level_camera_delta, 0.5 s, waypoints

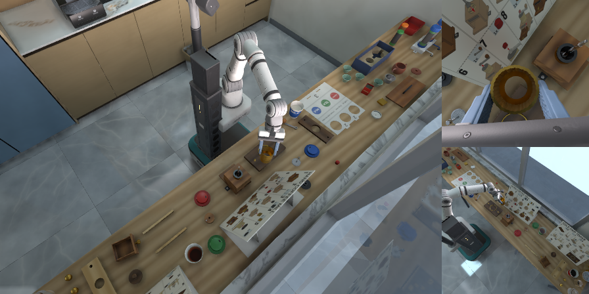R 225 988 545, -5 91 -42, -99 1 13, 57. Base. Camera 1212, 1 87 50, 100 -1 0

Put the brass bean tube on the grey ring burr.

R377476449500524500490 B500500500
